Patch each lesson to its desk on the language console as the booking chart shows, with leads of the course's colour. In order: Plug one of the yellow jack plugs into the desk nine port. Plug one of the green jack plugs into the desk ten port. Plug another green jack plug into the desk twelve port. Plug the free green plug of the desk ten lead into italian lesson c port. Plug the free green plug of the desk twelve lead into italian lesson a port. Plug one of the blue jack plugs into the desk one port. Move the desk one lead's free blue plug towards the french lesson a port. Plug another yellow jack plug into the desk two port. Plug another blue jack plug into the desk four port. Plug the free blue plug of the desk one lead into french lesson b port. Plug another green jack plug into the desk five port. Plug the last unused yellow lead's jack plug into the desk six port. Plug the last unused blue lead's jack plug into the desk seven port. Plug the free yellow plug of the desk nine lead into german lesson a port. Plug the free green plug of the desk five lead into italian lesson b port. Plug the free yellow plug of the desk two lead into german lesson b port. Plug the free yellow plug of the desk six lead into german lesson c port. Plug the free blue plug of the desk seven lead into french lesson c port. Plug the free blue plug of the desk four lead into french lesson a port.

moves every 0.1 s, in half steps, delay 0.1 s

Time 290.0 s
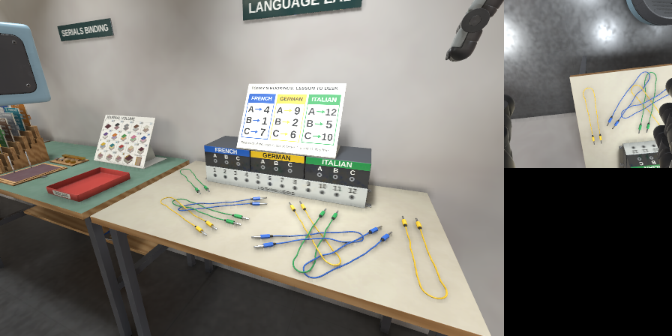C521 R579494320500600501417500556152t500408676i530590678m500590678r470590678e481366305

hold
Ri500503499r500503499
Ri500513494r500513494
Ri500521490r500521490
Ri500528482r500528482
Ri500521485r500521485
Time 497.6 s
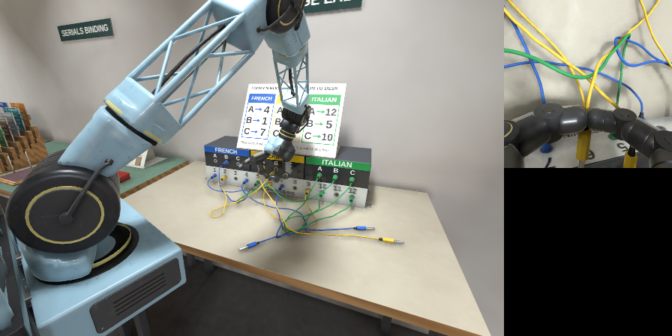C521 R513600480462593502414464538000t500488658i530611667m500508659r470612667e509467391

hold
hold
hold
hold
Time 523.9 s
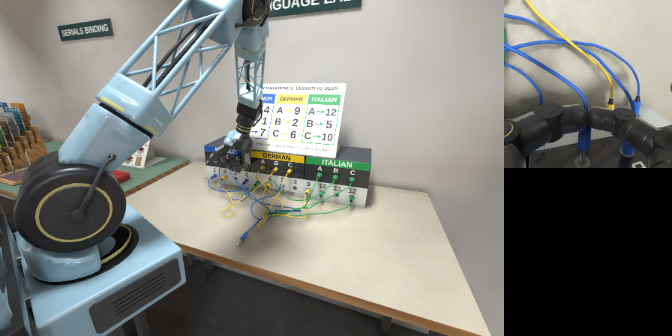C521 R475597501469594513413466536000t500488659i530594676m500508661r470594676e495462403

R501496502519500493500t500512492m500482488
R505496506t500514491m500480486
R504498507502500499500t500515489m500477484
Rt500516488m500475482
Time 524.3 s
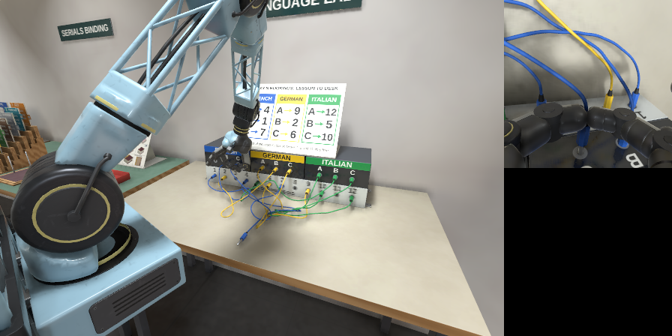C521 R475597502473593523412466532000t500487659i530594676m500508661r470594676e494457398

hold
hold
R506498514
R511496526
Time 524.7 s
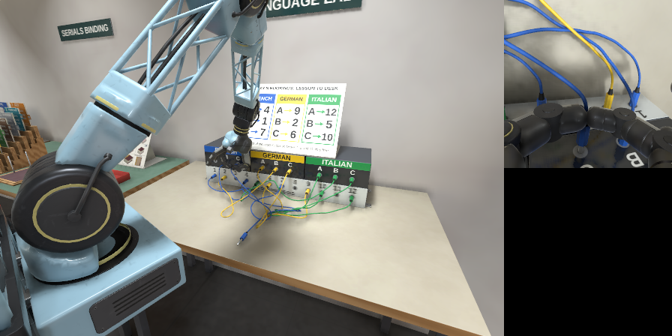C521 R475597502473593523411466532000t500487659i530594676m500508661r470594676e494457398

R514498531
R517496534
R512496524
hold
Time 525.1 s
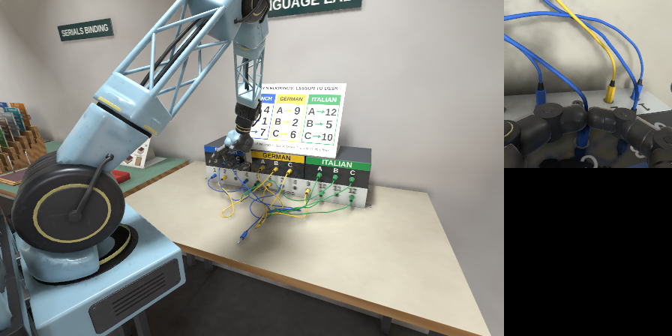C521 R477597506473593523411466532000t500487659i530594676m500508661r470594676e495460401

hold
R503496505
R499496496
R500496494
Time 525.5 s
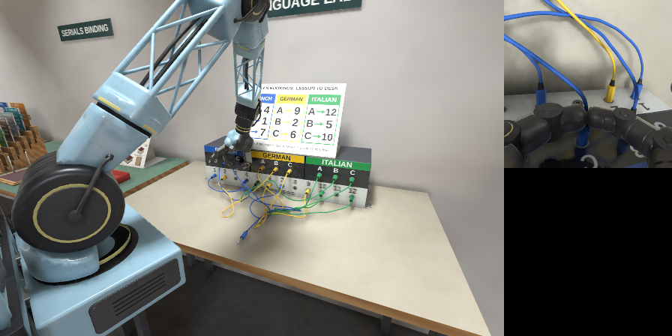C521 R477597506473593523411466532000t500487659i530594676m500508661r470594676e495460400

R499496496
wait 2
Rt500515489i500503499m500478484r500503499
R501496498t500506494i500513493m500491491r500513493
R499496496t500495498i500525485m500505497r500525485
